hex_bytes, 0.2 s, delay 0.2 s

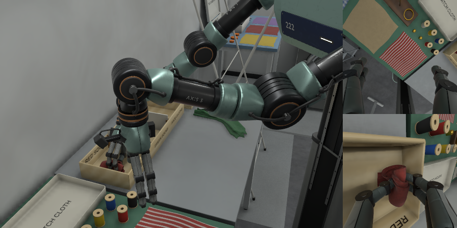R -209 749 938, -20 83 -52, -29 -56 -78, 14, tips 0 -16 145, 12 15 146, -12 16 147. L -79 488 573, 0 100 0, -34 0 94, 126, tips 0 75 145, 12 -74 147, -12 -74 147. Base. Camera 800, -1 50 87, 100 1 0

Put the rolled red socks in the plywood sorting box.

8057DA7E6868811807C7E8007C880180082080280083C804800800800800800800000800800800800800800800800800800800800
